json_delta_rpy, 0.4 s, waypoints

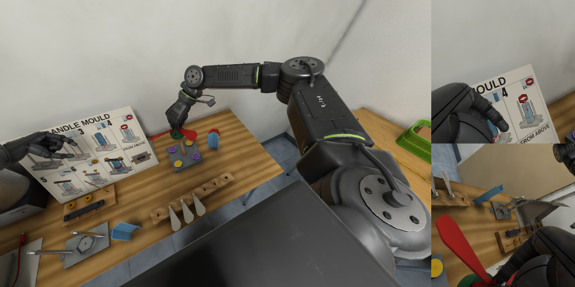R 531 -82 232, 24 16 -96, -48 88 3, 0, tips 13 32 105, 14 45 106, 5 37 55, -8 35 49, -18 35 44. L 536 243 293, -6 -57 -82, -98 21 -7, 16, tips 13 -19 105, 13 -60 106, 5 -36 62, -9 -33 56, -18 -33 50. Base. Head -27 54. Camera 119 -33 654, 52 -27 -81, -46 -89 0

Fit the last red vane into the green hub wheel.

{"right": {"position": {"x": -1.8, "y": -2.9, "z": -9.4}, "rotation": {"roll": 2.4, "pitch": -1.8, "yaw": 0.5}, "thumb": {"thumb_x": 1.0, "thumb_y": 6.9, "thumb_z": -2.1}, "index": {"index_x": 1.1, "index_y": -7.1, "index_z": -2.1}, "middle": {"middle_x": 0.0, "middle_y": 0.0, "middle_z": -0.1}, "ring": {"ring_x": -0.1, "ring_y": -0.8, "ring_z": 0.8}, "little": {"little_x": 0.2, "little_y": 0.0, "little_z": -0.1}}, "left": {"position": {"x": 0.1, "y": 0.2, "z": -0.1}, "thumb": {"thumb_x": 0.7, "thumb_y": 0.5, "thumb_z": 0.0}, "index": {"index_x": -0.4, "index_y": 1.1, "index_z": 0.0}, "middle": {"middle_x": -0.4, "middle_y": 0.1, "middle_z": -0.3}, "ring": {"ring_x": 0.0, "ring_y": 0.0, "ring_z": -0.1}, "little": {"little_x": 0.2, "little_y": 0.1, "little_z": 0.0}}, "base": {"forward": 0.0, "left": 0.2, "turn_left": 0.0}}
